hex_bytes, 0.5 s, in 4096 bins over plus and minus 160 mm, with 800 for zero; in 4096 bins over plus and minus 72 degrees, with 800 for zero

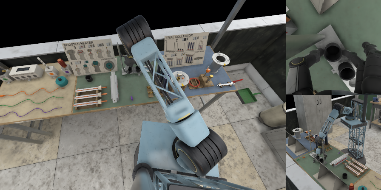R -131 890 769, -14 99 7, 45 1 89, 56, tips 0 -42 175, 30 95 176, 0 37 178, -30 95 176. Camera 1687, 0 88 47, 100 0 0

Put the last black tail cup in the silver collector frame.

8017FF800800800800996800800800800941732800812800800910768
